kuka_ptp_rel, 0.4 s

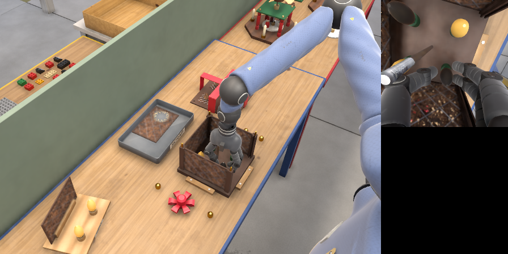R joints 117 48 -127 129 -66 5 -29, 586 -263 78, -1 1 -100, -96 -27 1, 29, tips 0 -26 176, 15 24 178, -15 27 178. Torso joints 636. Base. Camera 172 504 1161, 41 -56 -72, -79 -61 2

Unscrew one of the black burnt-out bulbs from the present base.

PTP_REL {A1 0.43, A2 -0.39, A3 -0.45, A4 1.53, A5 0.47, A6 -0.42, A7 1.64}
GRIP(27.3)
